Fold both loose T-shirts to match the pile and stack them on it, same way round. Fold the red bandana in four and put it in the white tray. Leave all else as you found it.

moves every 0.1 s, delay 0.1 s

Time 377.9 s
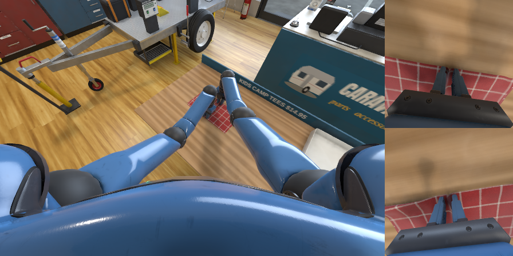C562 R550684403500600500572500431018e552611325 L524684374500600500428500569018e481621307 E500562

hold
R500506499499500500493
hold
R500506500500500500503 L499505500499500500496
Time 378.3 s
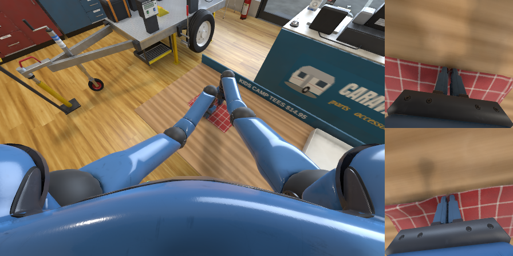C562 R551684403500600500572500431005e552611325 L524684375500600501428499569012e481621307 E500562

hold
hold
hold
R500506500500500500495
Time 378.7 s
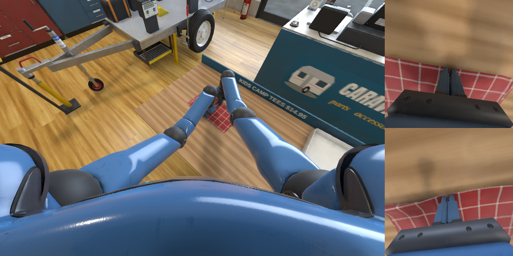C562 R550684403500600500572500431006e552611325 L524684374500600500428500569007e481621307 E500562

hold
hold
hold
hold
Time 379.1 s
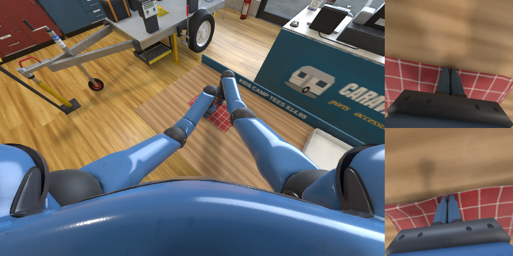C562 R550684403500600501572500431006e552612325 L524684374500600500428500569007e481621307 E500562

hold
R500505499
hold
R500506500
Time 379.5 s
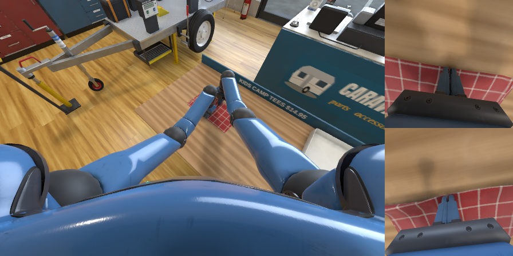C562 R550684403500600501572500431003e552612324 L524684374500600500428500569007e481621307 E500562

hold
hold
hold
hold
hold
hold
hold
hold
hold
L499506500
hold
L499505500
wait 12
L499506500
hold
L499505500
hold
hold
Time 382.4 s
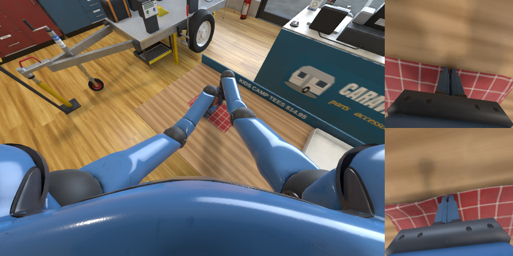C562 R550684403500600501572500431003e552612325 L524684374500600500428500569007e481621307 E500562

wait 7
L499506500
hold
L499505500
hold
R500507500
hold
R500506499
hold
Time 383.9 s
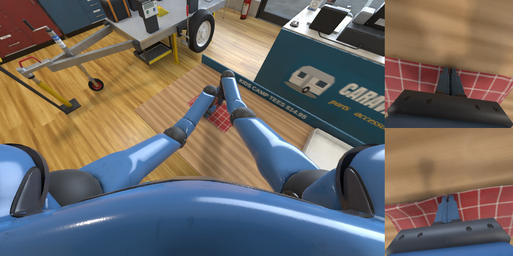C562 R551684403500600501572500431003e552612325 L524684374500600500428500569007e481621307 E500562

hold
L499506500
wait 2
R500502500 L499502500
R500498500 L499498500
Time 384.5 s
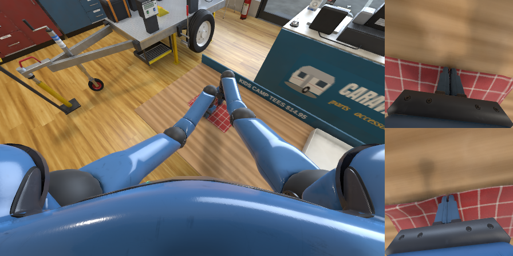C562 R550684403500600501572500431003e552612324 L524684374500600500428500569007e481621307 E500562

R500492500 L500491500500500500495
R500485499 L500485500
R500481499 L500482499
R500482499 L500483499
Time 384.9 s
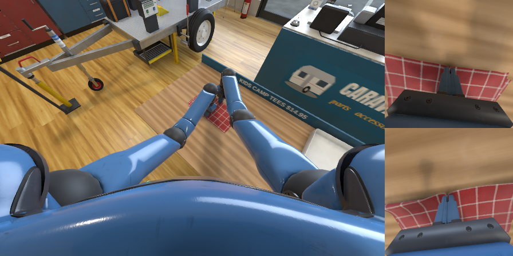C562 R550680402500600500572500431003e552614322 L523680374500600500428500569002e480622306 E500562

R500487500 L500487500
R500491500 L500491501
L500495500
R500499500
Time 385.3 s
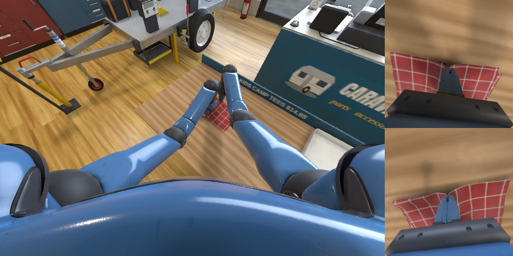C562 R550674402500600500572500431003e552614322 L523674374500600500428500569002e481622306 E500562

hold
hold
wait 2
L499500500
hold
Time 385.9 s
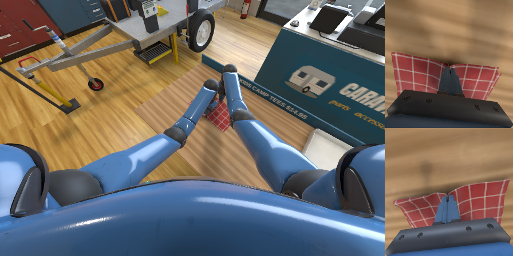C562 R550674402500600500572500431003e552614322 L523674374500600500428500569002e481621306 E500562

L499500500
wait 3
R500496500 L500497500
R500491500e500491501 L500491500e500492500
R500485500e500483501 L500485499e500484500
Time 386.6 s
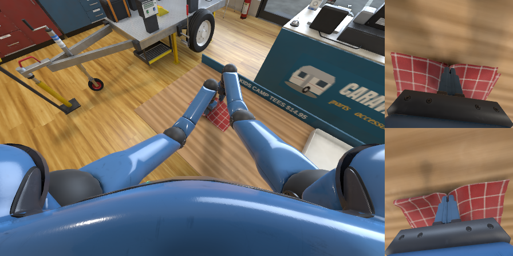C562 R550674402500600500572500431003e552613322 L523674374500600500428500569002e481621306 E500562

R500480499e500478501 L500480499e500479500
R500476499e500478500 L500477499e500478500
R500472499e500478500 L500472500e500478501
R500475500e500478501 L500475500e500479500
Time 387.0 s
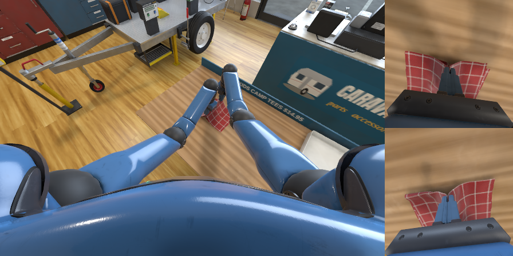C562 R551674402500600500572500431003e552614322 L523674374500600500428500569002e481622306 E500562

R500479500e500478501 L500479500e500479500
R500479500e500478501 L500480499e500479500
R500479499e500479500 L500479499e500479500
R500477499e500478500 L500477499e500479500
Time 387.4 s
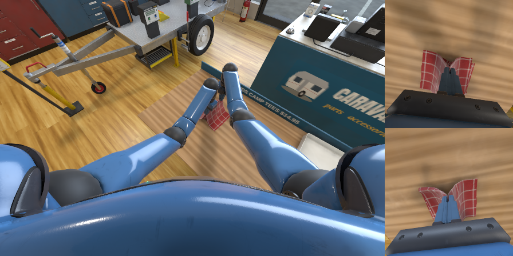C562 R551673402500600500572500431003e552614322 L523673374500600500428500569002e481621306 E500562

R500477499e500478501 L500477500e500478500
R499478500e500478501 L500479500e500478500
R499479500e500478501 L500479500e500479500
R500480500e500478501 L500479500e500479500
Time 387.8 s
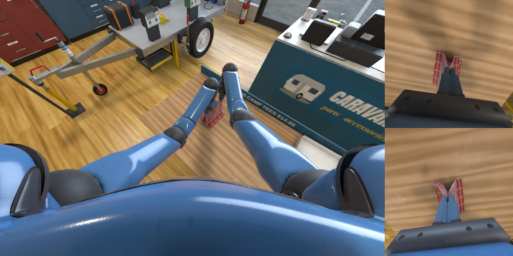C562 R550673402500600500572500431003e552613322 L523673374500600500428500569002e481620307 E500562

R500479499e500478500 L500479500e500479500
R500477499e500478500 L499478499e500479500
R500478500e500478501 L499478499e500479500
R500481500e500478501 L500481500e500479500
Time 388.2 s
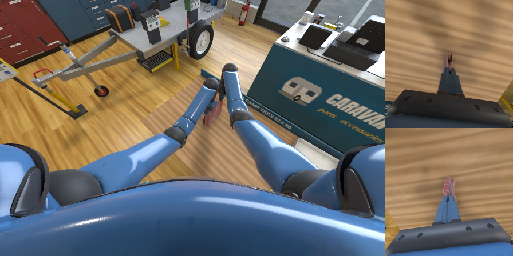C562 R550673402500600500572500431003e552614322 L523673374500600500428500569002e481621306 E500562

R500486499e500480501 L500487500e500481500
R500493500 L500493500
hold
hold
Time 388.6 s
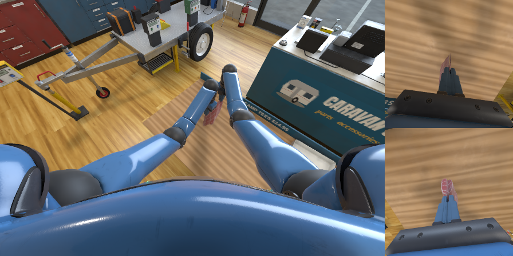C562 R550675403500600500572500431003e552614322 L523675374500600500428500569002e481622307 E500562

hold
hold
hold
hold
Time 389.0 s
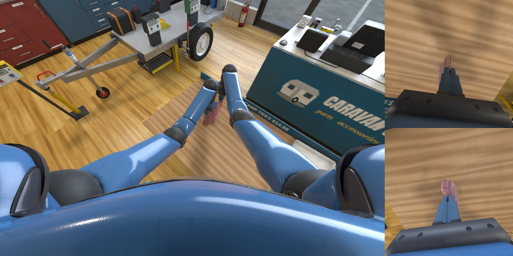C562 R550674402500600500572500431003e552614322 L523674374500600500428500569002e480622306 E500562

hold
hold
hold
hold
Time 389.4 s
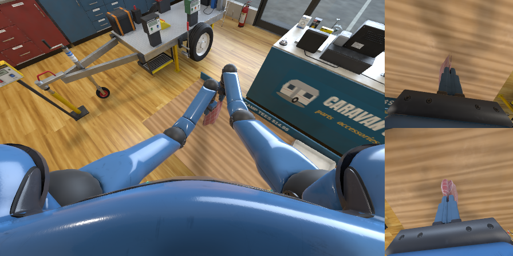C562 R550674402500600500572500431003e552614322 L523674374500600500428500569002e481622306 E500562

hold
R500499499
hold
hold
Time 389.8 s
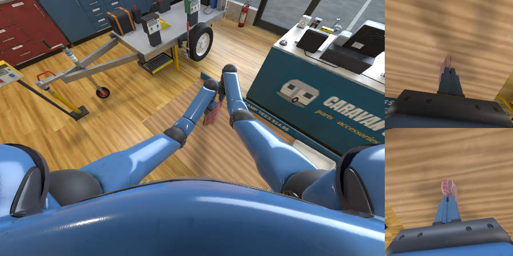C562 R550674402500600500572500431003e552614322 L523674374500600500428500569002e481621306 E500562

hold
R500499500500500500523
hold
hold
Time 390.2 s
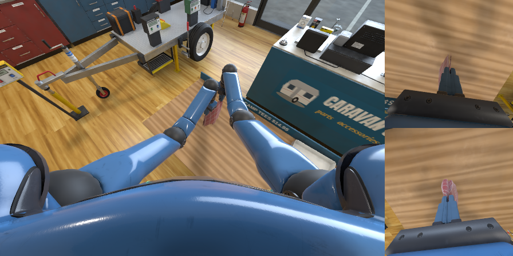C562 R550674402500600500572500431003e552614322 L523674374500600500428500569002e481622306 E500562

hold
hold
hold
hold
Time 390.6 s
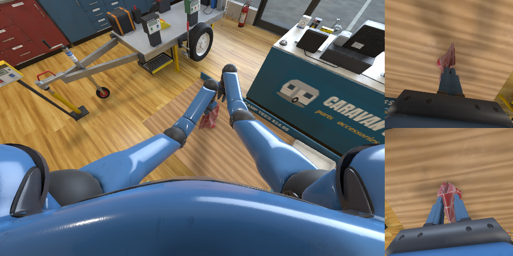C562 R550674402500600500572500431026e552614322 L523674374500600500428500569002e481622306 E500562

R500498500
R500496500
hold
hold
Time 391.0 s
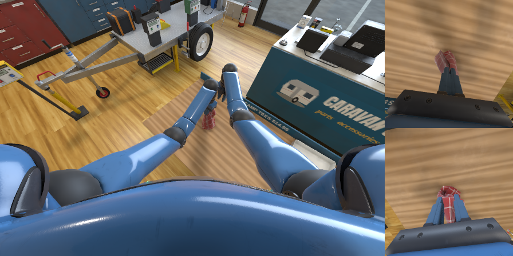C562 R550673402500600500572500431026e552614322 L523674374500600500428500569002e481622306 E500562

hold
R501497500501501501500 L501498499501498500500
R503494500502502502504 L501497499501495500500
R506491500503504503500 L501496499502492500500
